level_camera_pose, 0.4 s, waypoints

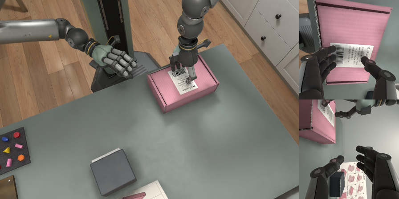R -75 674 416, 82 10 -57, 7 -100 -7, 28, tips 0 -21 145, 23 25 147, 0 25 146, -23 25 147. L 129 735 451, 5 99 -10, 42 -11 -90, 60, tips 0 38 145, 23 -39 148, 0 -39 148, -23 -39 148. Base. Camera 835, 0 91 42, 100 0 0
R481669354582510443507400493028t500500500i500500500m500500500r500500500 L532684363505599490542489410060t500500500i500500500m500500500r500500500 B500500500

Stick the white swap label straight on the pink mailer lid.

R481668355582510443507400493066t500478500i500517500m500517500r500517500 L542669368505599489542488410070t500507500i500496499m500496499r500496499
